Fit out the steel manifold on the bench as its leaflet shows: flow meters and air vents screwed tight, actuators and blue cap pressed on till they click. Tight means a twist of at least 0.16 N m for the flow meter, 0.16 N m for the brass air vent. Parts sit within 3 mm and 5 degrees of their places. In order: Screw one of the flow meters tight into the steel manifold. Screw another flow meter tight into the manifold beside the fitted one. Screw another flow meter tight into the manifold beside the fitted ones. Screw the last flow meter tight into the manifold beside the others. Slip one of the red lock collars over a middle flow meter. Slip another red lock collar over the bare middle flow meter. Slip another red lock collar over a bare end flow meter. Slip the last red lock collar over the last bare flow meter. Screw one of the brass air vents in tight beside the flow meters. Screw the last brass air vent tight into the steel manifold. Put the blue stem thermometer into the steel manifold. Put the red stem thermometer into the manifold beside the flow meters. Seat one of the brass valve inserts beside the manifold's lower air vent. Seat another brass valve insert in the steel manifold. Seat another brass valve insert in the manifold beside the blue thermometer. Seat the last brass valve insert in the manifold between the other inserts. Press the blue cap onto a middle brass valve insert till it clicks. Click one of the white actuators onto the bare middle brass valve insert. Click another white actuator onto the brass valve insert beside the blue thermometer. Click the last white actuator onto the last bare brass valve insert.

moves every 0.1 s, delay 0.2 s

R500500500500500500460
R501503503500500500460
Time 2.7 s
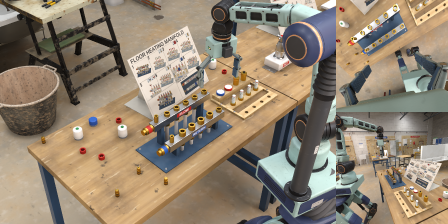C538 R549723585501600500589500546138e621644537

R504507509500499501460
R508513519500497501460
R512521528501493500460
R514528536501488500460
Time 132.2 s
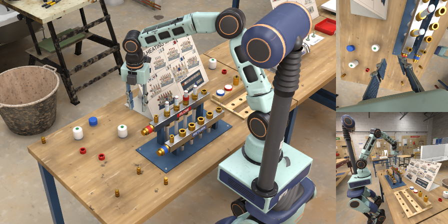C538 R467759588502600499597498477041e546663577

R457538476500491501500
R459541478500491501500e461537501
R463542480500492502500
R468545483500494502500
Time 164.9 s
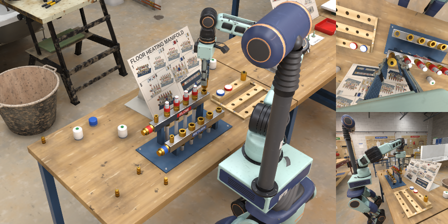C538 R541757639500600499474499403028e624709621

R500506500
R499506500500502500500
R500503500500512500500
R500503500500525500500
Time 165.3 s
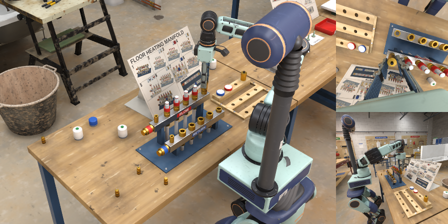C538 R541759639500600499473499404028e625710621

R500503500500541500500e502489495
R500503500499553500500
R500503500499558499500e501481492
R500503500499558499500
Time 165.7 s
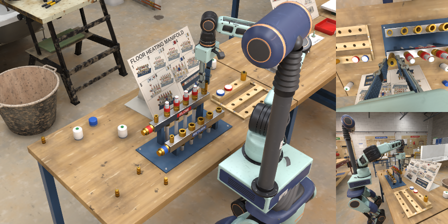C538 R541759639500600500426499433028e625704619

R500503500499558500500e500480490
R500502500500559500500
R500502500499558499500e497478489
R500502500499559500500
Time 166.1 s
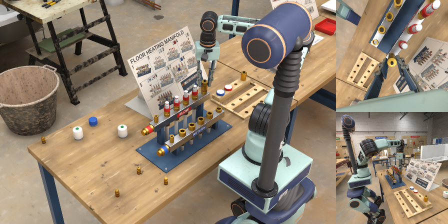C538 R541759639500600500401500514028e625695614

R500502500499558500500e495477488
R500502500499558499500
R500502500499558499500e491475486
R500502500499558499500
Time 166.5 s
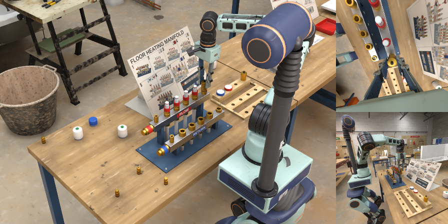C538 R541760639499600499448500585028e624684608

R500502500499558499500e488475484
R500502500499558499500
R500502500499559499500e484476483
R500502500499558499500
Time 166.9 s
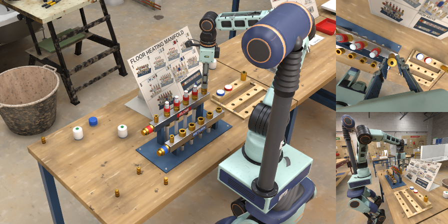C538 R541760638500600500543501590028e619673601

R500501501499558500500e482479482
R500501501500558500500
R500501501500558500500e480481483
R500501501500558500500
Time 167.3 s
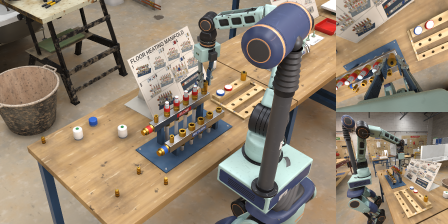C538 R541760638500600499593501536028e611663592

R500501501499558500500e479485484
R500501501499558500500
R500501501500558499500e480489486
R500501501500558499500
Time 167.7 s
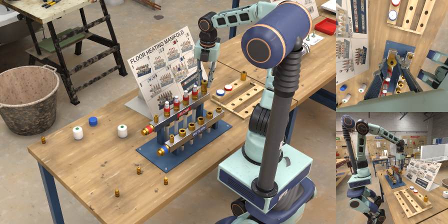C538 R541760638499600499587500451028e602656585

R500501501500557499500e483492489
R500501501500558499500
R500501501500558499500
R500501501499556499500e488497494
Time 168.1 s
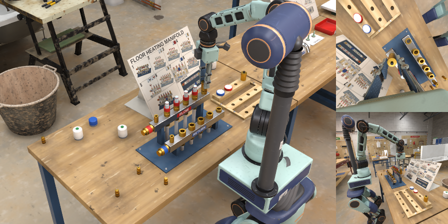C538 R541760638499600499517500401028e595653580

R500501501499545500500
R500500501500532500500
R500500501500517500500
hold
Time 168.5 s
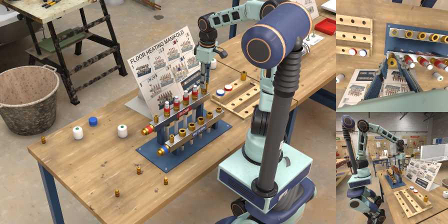C538 R541760638500600500451499413028e590651577

hold
R500501501500500500510
hold
hold
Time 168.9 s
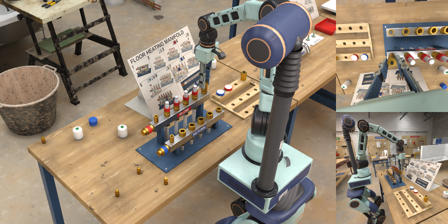C538 R541760639500600500446500416031e590651577

hold
R500500499500497500500
R500499500500487500500
R500499500500475500500e507502505
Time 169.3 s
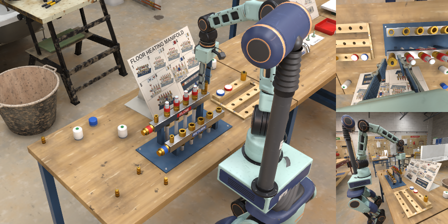C538 R541760639500600500448499415038e590651577

R500499500500460500500
R500500500500448500500
R500500500500443500500e514506510
R500500500500442500500
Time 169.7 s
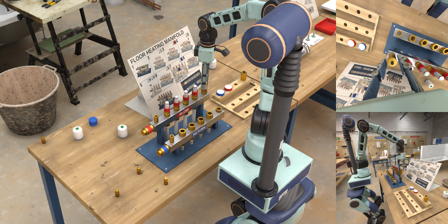C538 R541760639500600499501499400038e593652579

R500500500500442500500e517508512
R499500499500442500500
R500501500500443500500e519511515
R500501500500442501500
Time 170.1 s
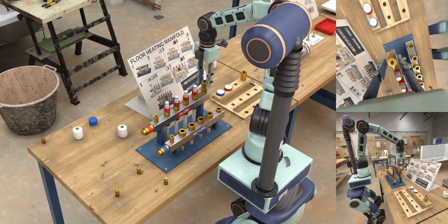C538 R541760638500600499578499437038e600655584

R500500500500443501500e521515517
R500500500500442500500
R500500500500443500500e520519519
R500500500500443500500
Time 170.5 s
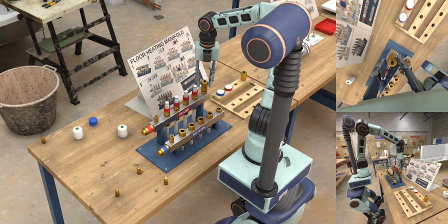C538 R541760639500600499598500520038e609662591

R501501500501443500500e519522519
R500501499500443500500
R500501500500442500500e516525520
R500500501500442500500
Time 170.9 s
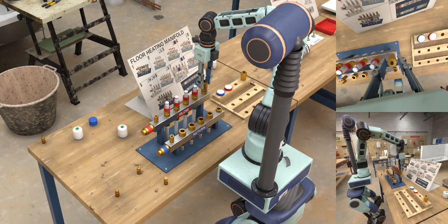C538 R541760638500600499547501588038e617671599

R500500500500442500500e512526518
R500500499500442500500
R500501500500443500500e509526516
R500501500501442501500
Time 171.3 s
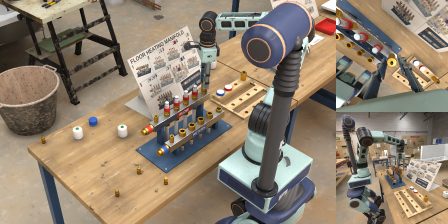C538 R541760639500600499463501593038e623682607

R500501500501442501500e506526514
R500500499501442500500
R499500500500442500500e501524513
R499500500500442500500
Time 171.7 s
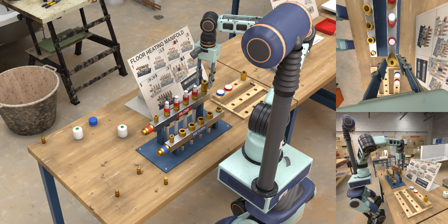C538 R541760639500600499405500530038e626693613

R500501500500442500500e500523511
R500500500501443500500
R500500500501443501500e499522509
R500500499500443500500
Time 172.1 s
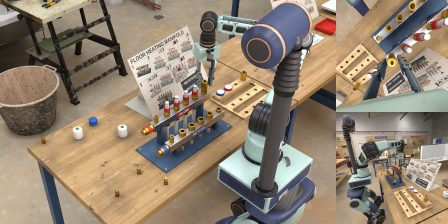C538 R541760639500600499416499446038e626703618

R500501500500454500500
R500500500500468500462e498512505
R500500500500483500500
hold
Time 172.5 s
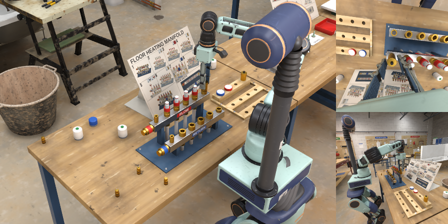C538 R541760638500600499470499405037e625710621

hold
R500500500500503500500
R500500500500513500500
R500500500500525500500
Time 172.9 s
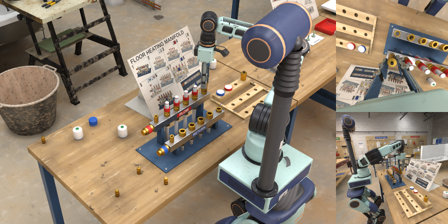C538 R541760639500600499473499404028e625711621

R500500500500540500500e502487495
R500500500500552499500
R500500500500557499500e501480492
R500500500499558499500
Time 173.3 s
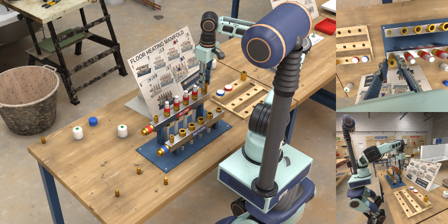C538 R541760638500600499426499433028e626705619

R500500500499558499500e499478490
R500500500500558499500
R500500500500557499500e497477489
R500500500499558499500
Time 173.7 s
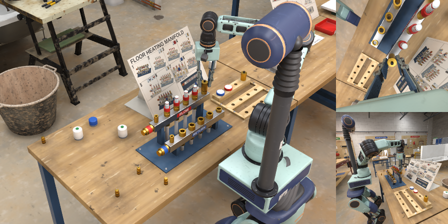C538 R541760638499600499401499514028e626695614

R500500500499558499500e494476488
R500500500499558499500
R500500500499558499500e491475486
R500500500499558499500
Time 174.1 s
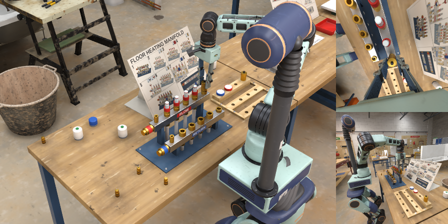C538 R541760638499600499448500586028e624685608

R500500500499558499500e487475484
R500500500499557499500
R500500500499558499500e484476484
R500500500499558500500
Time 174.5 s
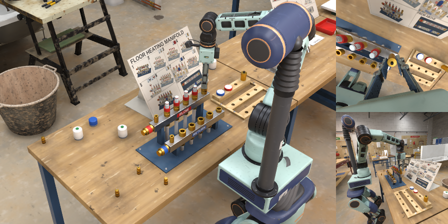C538 R541760638500600500532500595028e619673601

R500500500499557500500
R500500500499557500500e481481483
R500500500499557500500
R500500500499557500500e480484483
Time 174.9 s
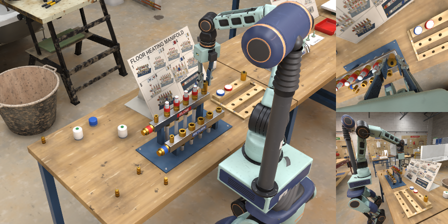C538 R541760639500600499594500535028e611663593

R500500500500558499500
R500500500500559499500e480487485
R499500500500558499500
R499500500499557499500
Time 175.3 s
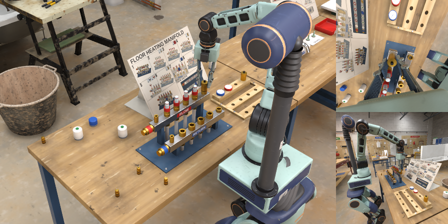C538 R541760638500600499586500450028e603657585

R499500500499557499500e483492490
R499500500499556499500
R499500500500557500500e487495492
R499500501500555500500
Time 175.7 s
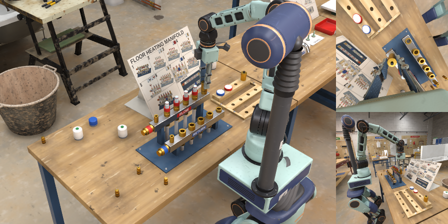C538 R541760638500600499517499401028e595653580

R499500501499546500500
R499500501499532500500
R499500501500517500500
R499499501500505500500
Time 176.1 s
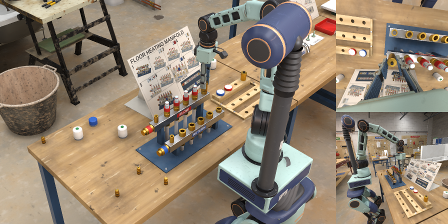C538 R541760638500600499451499413028e590651577

hold
hold
R499499501500500500510
hold
R499499501500499500500
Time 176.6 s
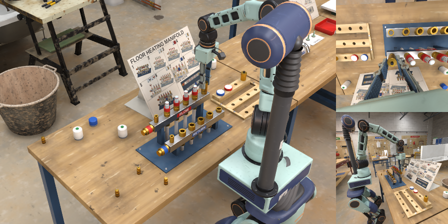C538 R541760638500600499446499416028e590651577

hold
R501501500500493500500
R501501500500481500500e506502504
R500501500500467500500
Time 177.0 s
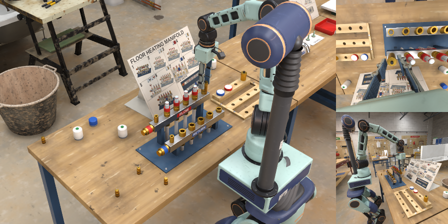C538 R541760639500600499447499415038e590651577

R500500500500453500500
R500500500500444500500e514505509
R500500500500443500500
R501500500500443501500e517507511
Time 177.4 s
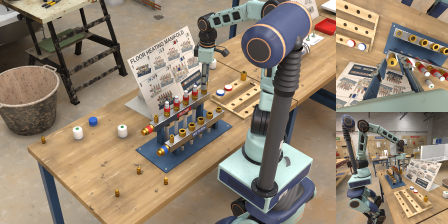C538 R541760638500600499502499400038e594653580

R499500499500442501500
R500500500500442500500e519511514
R500500500500442500500
R500500501500443500500e521514517
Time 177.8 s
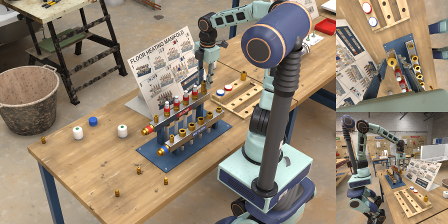C538 R541760638500600499578500437038e602656585

R500500500500443500500
R500501500500442500500e521518519
R500501500500442501500
R500500500500443501500e519522519
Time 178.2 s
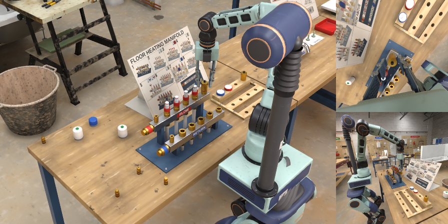C538 R541760639500600499598500520038e611663593

R500500500501443500500
R500501500501443500500e515524519
R500501500500442500500
R500500501500442500500e513527519
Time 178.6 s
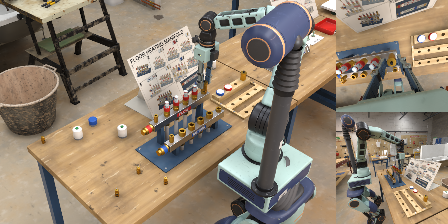C538 R541760639500600499547501588038e618673601

R499500500500443500500
R500500499500443500500e509526516
R500500500500443501500
R500501500501442501500
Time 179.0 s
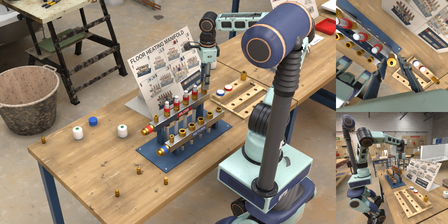C538 R541760639500600499463501593038e623684609

R500501500501442500500e504525514
R500500499501443500500
R500500500500442500500e501525513
R500500500500442500500
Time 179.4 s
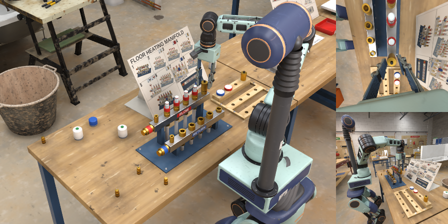C538 R541760639499600499405500530038e626695614

R500501500501442500500e499522510
R500501500501443500500
R500500500500442500500e498521509
R500500500500448500500
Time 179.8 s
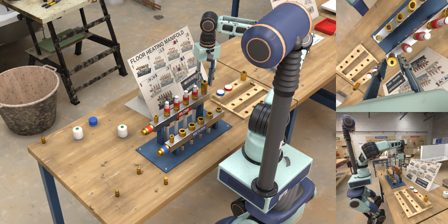C538 R541760639500600499416499446038e625705619

R500501500500461500500
R500500500501475500462
R500500500500489500500e500506502
hold
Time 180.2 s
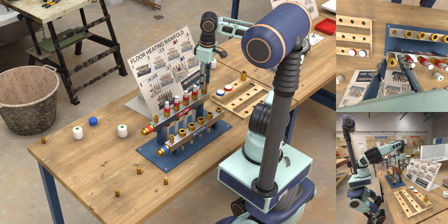C538 R541760639500600499469499405038e625710621

hold
hold
hold
R500500501500507500500
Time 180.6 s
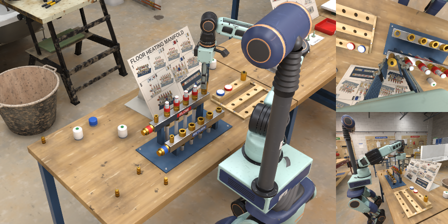C538 R541760639500600499475499403028e625711621

R500500501500519500500
R500500501500533500500e501489496
R500500501500548500500
R500500501500556499500e500481493
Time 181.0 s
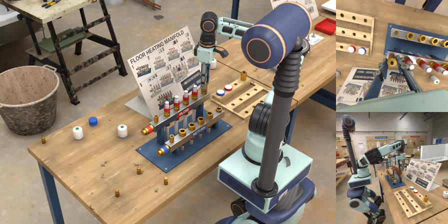C538 R541760639500600499456499410028e625709620

R500500501499558499500
R500500501499558499500
R500500501500558499500e499477490
R500500501500558499500
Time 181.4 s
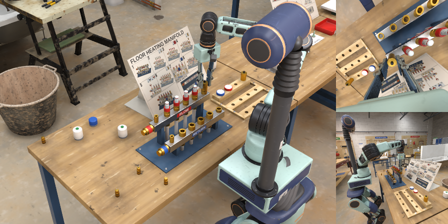C538 R541760639500600499404499471028e626699616

R500500501500558499500e496476488
R500500501500558499500
R500500501499558499500e493475487
R500500501499558499500
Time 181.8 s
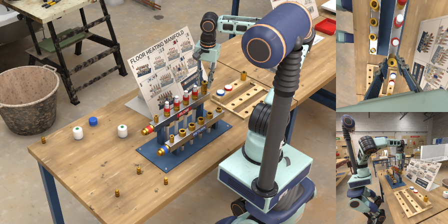C538 R541760638499600499417500555028e625689611

R500500501499559499500e490474486
R500500501499558499500
R500500501499558499500e486475484
R500500501499557499500
